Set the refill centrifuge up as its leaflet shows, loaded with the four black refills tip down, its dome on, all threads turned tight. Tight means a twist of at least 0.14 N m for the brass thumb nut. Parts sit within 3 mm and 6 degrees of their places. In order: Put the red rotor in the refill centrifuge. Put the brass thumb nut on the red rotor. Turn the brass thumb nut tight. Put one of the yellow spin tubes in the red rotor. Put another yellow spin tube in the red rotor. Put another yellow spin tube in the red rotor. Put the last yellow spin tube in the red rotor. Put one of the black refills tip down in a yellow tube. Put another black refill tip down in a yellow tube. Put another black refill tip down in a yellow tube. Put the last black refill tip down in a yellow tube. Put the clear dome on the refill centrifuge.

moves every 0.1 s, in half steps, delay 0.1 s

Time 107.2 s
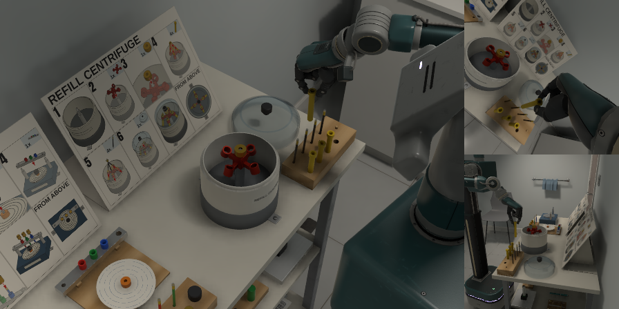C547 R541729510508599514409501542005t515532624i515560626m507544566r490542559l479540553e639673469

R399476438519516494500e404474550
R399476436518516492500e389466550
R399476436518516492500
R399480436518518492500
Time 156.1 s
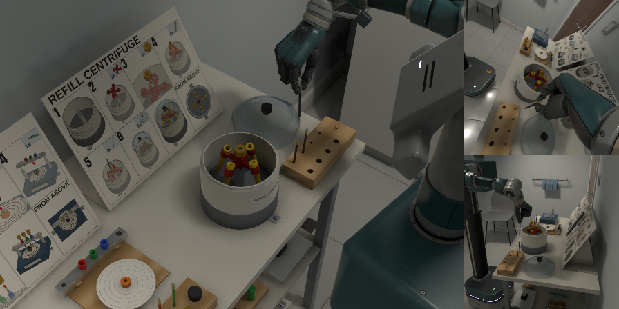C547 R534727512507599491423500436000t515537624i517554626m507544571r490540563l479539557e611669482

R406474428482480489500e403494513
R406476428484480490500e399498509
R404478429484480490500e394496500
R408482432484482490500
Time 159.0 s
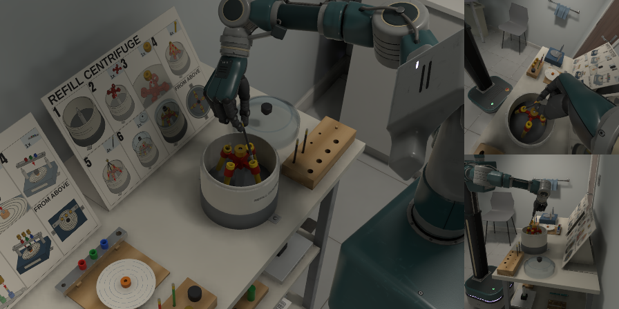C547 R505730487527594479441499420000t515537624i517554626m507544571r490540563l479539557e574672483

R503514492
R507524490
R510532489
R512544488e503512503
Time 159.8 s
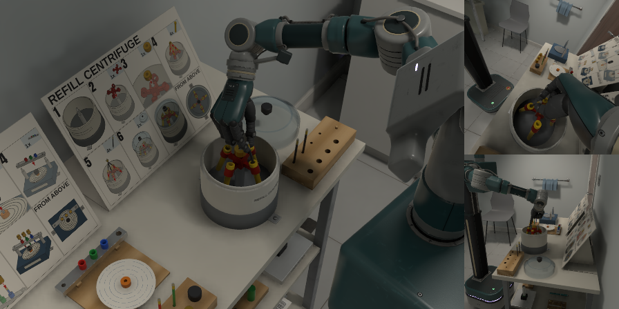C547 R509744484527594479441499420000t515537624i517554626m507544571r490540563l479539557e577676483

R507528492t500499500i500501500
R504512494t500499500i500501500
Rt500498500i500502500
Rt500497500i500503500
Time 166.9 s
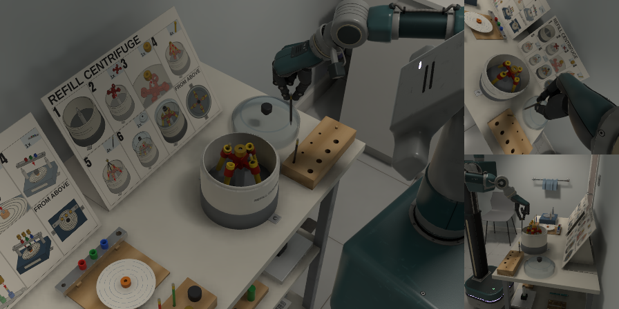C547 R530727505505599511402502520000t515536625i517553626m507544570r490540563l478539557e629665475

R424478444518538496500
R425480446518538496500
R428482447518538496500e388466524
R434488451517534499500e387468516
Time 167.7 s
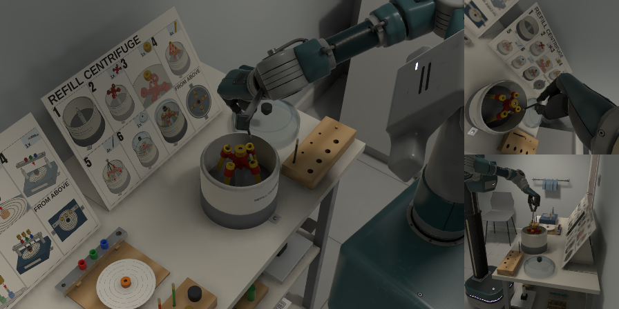C547 R505724487516595527419497559000t515536625i517553626m507544570r490540563l478539557e595655482

R498502496
hold
hold
hold
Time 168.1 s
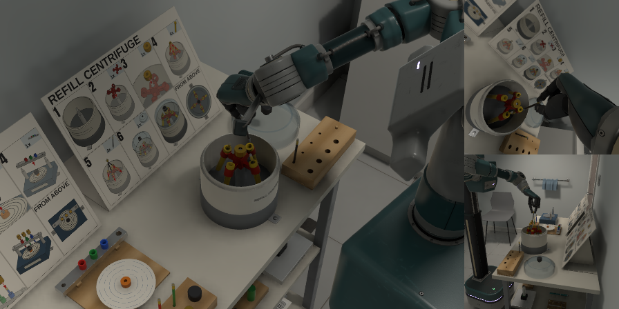C547 R505726487516595527420497560000t515536625i517553626m507544570r490540563l478539557e593656483

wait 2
R498504496501500502500
R498508496
R499510498503500501500
R500508500
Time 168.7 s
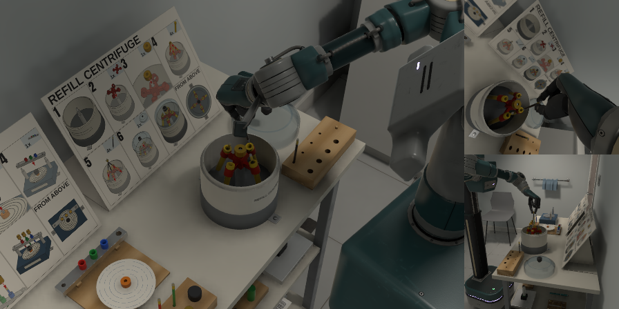C547 R505727487516595527420496560000t515536625i517553626m507544570r490540563l478539557e593657483

R503512501t502504499l501501499
R504514500
R504510500
hold
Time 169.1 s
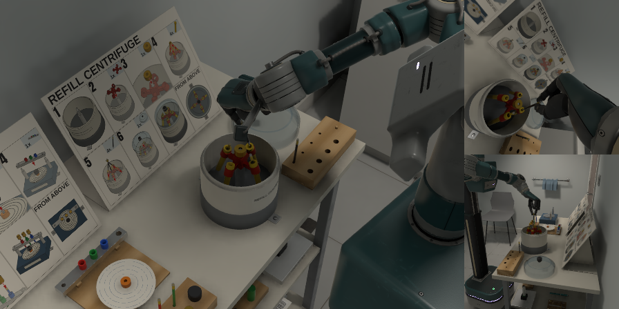C547 R505729488516595528420495560000t515536625i517553626m507544570r490540563l479540557e593659483

hold
hold
R499504498498500501500
R501510502497500503500
R502522505497500503500
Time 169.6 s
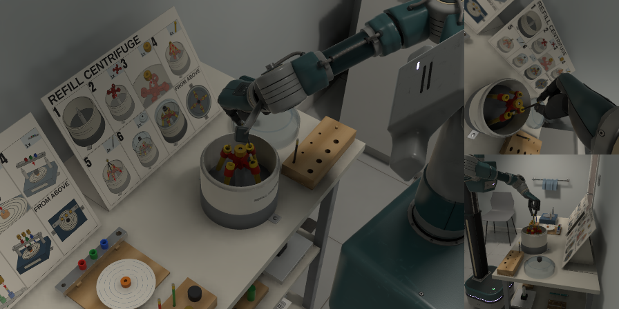C547 R505730488515595528420495559000t515536625i517553626m507544570r490540562l479540556e594659483

R505532506
R509544509e503520503
R511554510e503522503
R512558512
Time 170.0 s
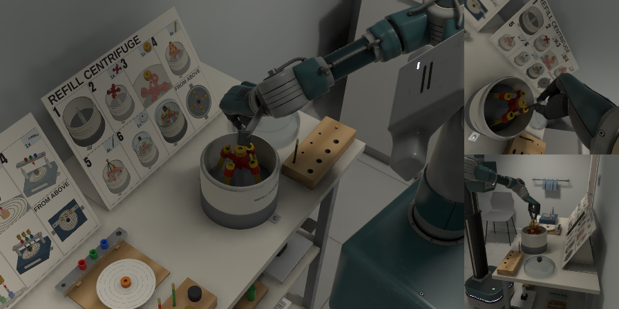C547 R506736490514595526420495560000t515536625i517553626m507544570r490540562l479540556e595662484

R511556510t500503499i500498499
R508542507t500501500i500499500
R506528504t500499500i500501500
R503512501i500503501
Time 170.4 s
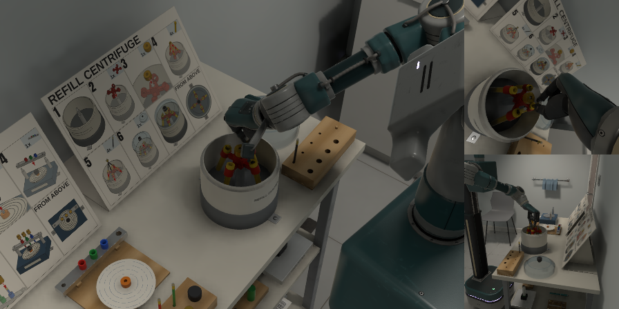C547 R508747493514595526420495560000t515535625i516552626m507544570r490540562l479540556e595668484

Rt501499500
Rt500498499i499504500
Rt500495500i499507500m500500501r500500501l500500501
Rt500494500i498513500m500500502r500500502l500500502
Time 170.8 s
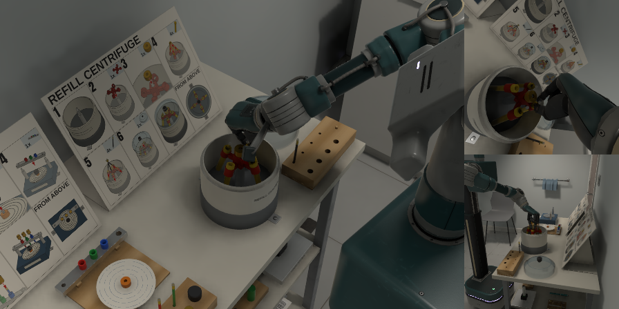C547 R509749493514595527420495560001t515534625i516555626m507544570r490540562l479540556e595669484

Rt500497500i498513500m500500503
Rt500500499i499508499r500500502
Rt500501500i500500499l500499501
R508488499496500502500
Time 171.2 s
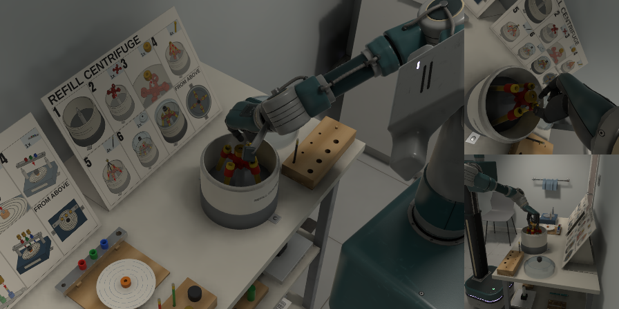C547 R509749493514595527420495560011t515529624i515566626m507544573r490540565l479540558e595669484

R524468504491500504500m499500501r500500501
R549468517486500508500
R577494535481500511500e606496478
R598522548475500513500
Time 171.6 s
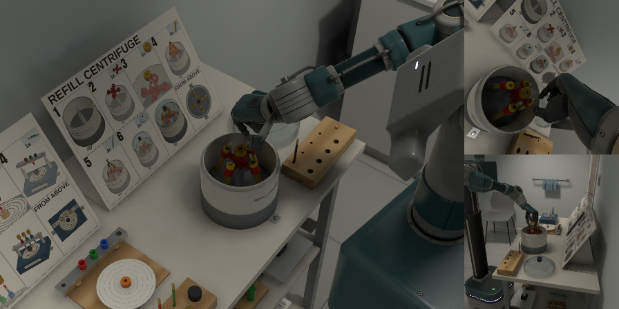C547 R513745495511597521420496560009t515530625i515564626m506544574r490540566l479539559e604667483

R603532552475500513500
R591538545477500513500
R565548532484500509500e555526475
R540544519490500507500e527522488
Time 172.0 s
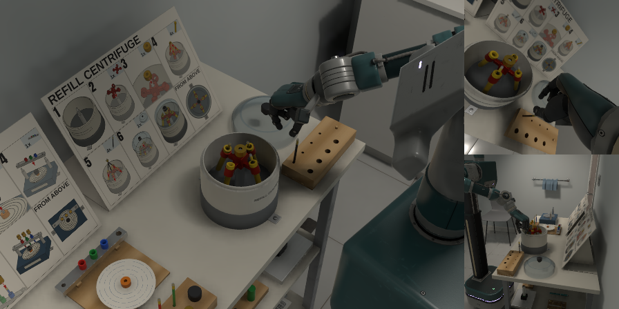C547 R532751505503600505420499560009t515530625i515564626m506544574r490540566l479539559e626670477

R519528507e511514495
R505506502
hold
R501498497
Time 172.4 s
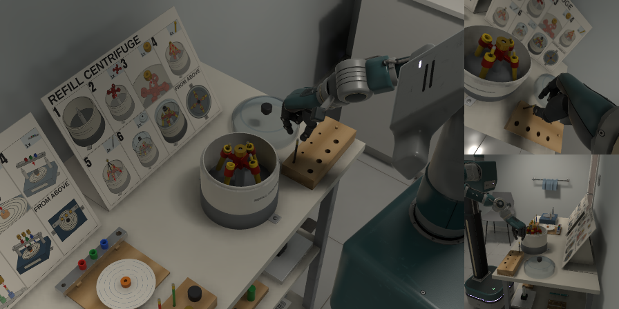C547 R537757508500600500420500560009t515530625i515564626m506544574r490540566l479539559e629673475

hold
hold
R503514497
R505528498
R503534497
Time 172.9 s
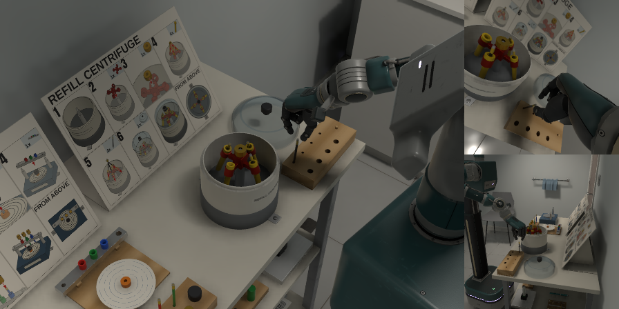C547 R538758508500600500420500560009t515530625i515564626m506544574r490540566l479539559e629673475

R501526497
R500514496
R498504496500500500500
hold
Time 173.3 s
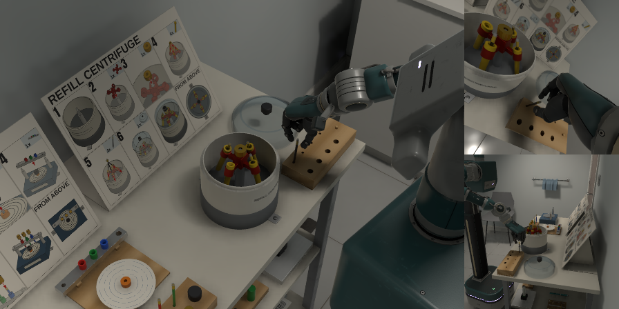C547 R538764508500600500420500560009t515530625i515564626m506544574r490540566l479539559e628675476

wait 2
R501498497
Rt500503500i501495500
Rt500506500i501493500
Ri501493500
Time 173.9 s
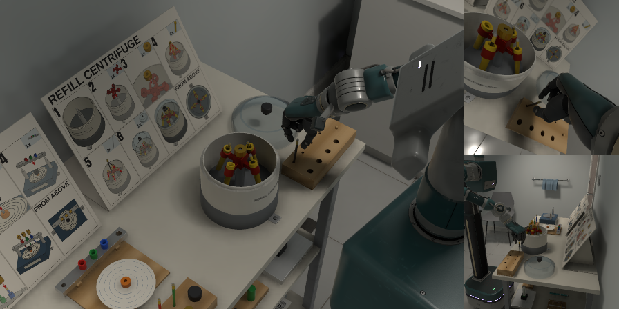C547 R538764508500600500420500560008t515530625i515563626m506544574r490540566l479539559e628675476

Rt500505500i501493500
Rt500505500i501493500
Rt500505500
R501500497t500502499i500495498
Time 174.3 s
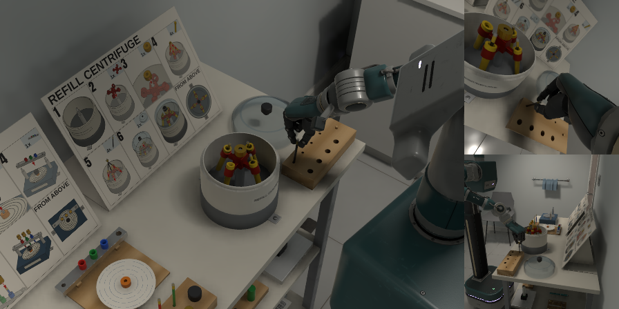C547 R538764508500600500420500560000t515536625i517555627m506544574r490540566l479539559e628675476

Rt500504498m500500498r500500499l500500499
Rm501500497r500500498
Rr500500497l500501498
Rm500500498
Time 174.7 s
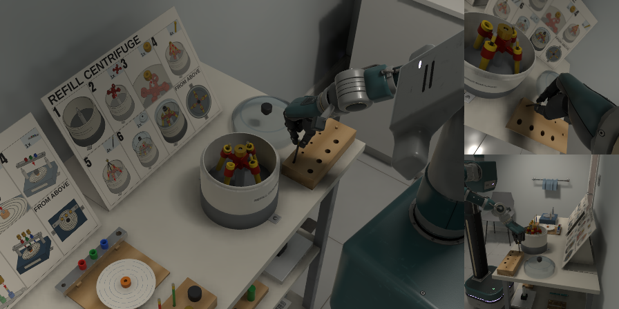C547 R538764508500600500420500560000t515534625i517551625m506544573r490540565l478539558e628675476

hold
hold
R498488496
R498476496
R499454498
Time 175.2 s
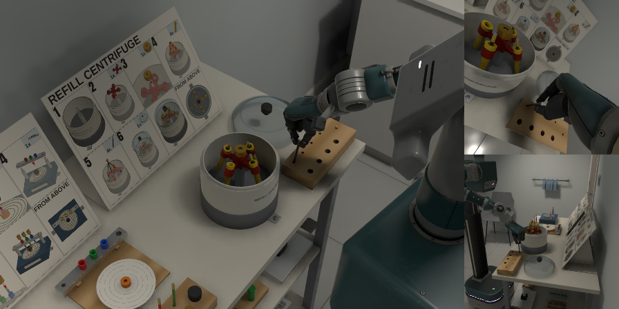C547 R538763508500600500420500560000t515534625i517551625m506544571r491540563l478540557e628675476

R499436498
R499414498
R498400495
R486396489
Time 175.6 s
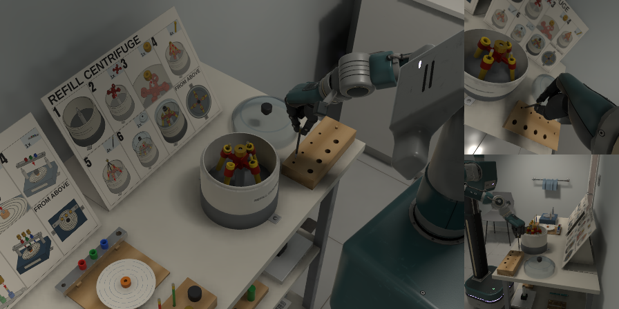C547 R538751508500600500420500560000t515534625i517551625m506544571r491540563l478540557e632672474

R471400480498500501500e496474500
R450412472492500506500
R435426464486502513500
R426440457481502517500
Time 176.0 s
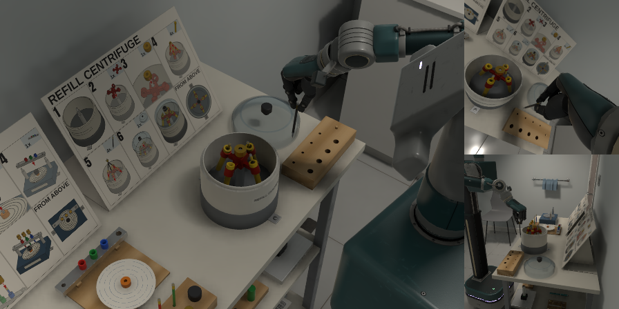C547 R533731505498600498420500560000t515534625i517551625m506544571r491540563l478540557e633667473

R419448453482502519500
R417454452482502519500
R419462451484502518500e454482519
R430488457487502515500
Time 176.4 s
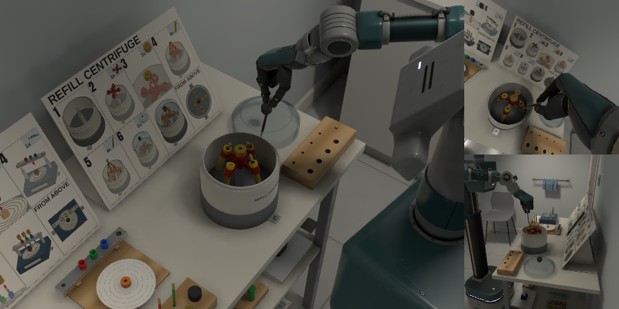C547 R517720495486598486421498561000t515534625i517551625m506544571r491540563l478540557e625664477

R448514467490502511500
R471536480
R489540490497500503500
R498530495
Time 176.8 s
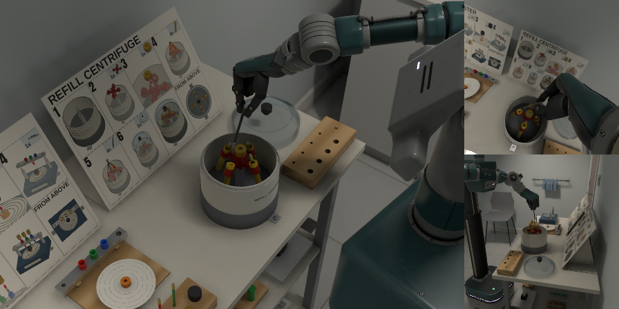C547 R505721489479595478422497562000t515534625i517551625m506544571r491540563l478540557e617664480

R500514496
hold
hold
R499498498
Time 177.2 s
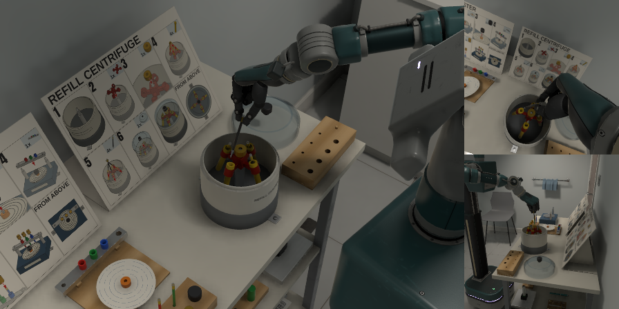C547 R505726488478595478422496562000t515534625i517551625m506544571r491540563l478540557e616665480

hold
hold
R495506498498498495500
R491514500493496490500
R490514498493496490500
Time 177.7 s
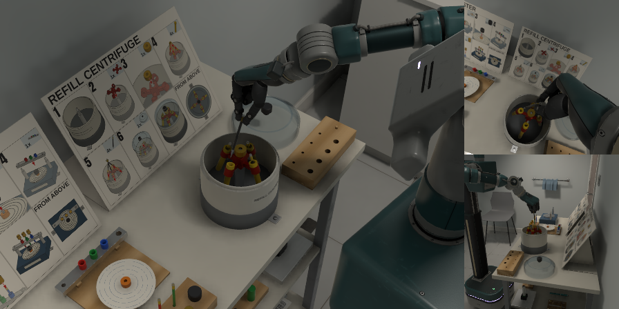C547 R505726489479595477422498562000t515534625i517551625m506544571r491540563l478540557e616665480

R496510495
R499510494
R499514494e498498501
R498510495
